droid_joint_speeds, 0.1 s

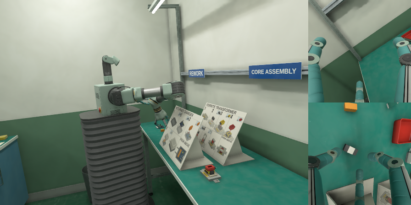R joints 96 33 -115 140 -156 89 -51, 402 -108 87, 39 12 -91, 72 -65 23, 53, tips 0 -51 147, 23 14 147, -23 13 146. L joints -8 39 27 144 -142 59 -103, 448 316 271, 94 -33 -7, -33 -94 -5, 142, tips 0 82 147, 71 -41 147, -71 -41 147. Torso joints 352. Base. Camera -260 -1467 520, 39 91 -16, 91 -40 -9

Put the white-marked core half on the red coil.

[-0.02, -0.15, 0.15, -0.78, 1.36, -0.46, -0.68, 0.63, 0.000, 0.000, 0.000, 0.000, 0.000, 0.000, 0.000, 0.000, 0.000, 0.00, 0.00, 0.00, 0.00, 0.00, 0.00, 0.00, 0.00, 0.000, 0.000, 0.000, 0.000, 0.000, 0.000, 0.000, 0.000, 0.000, 0.000, 0.000, 0.000, 0.00]
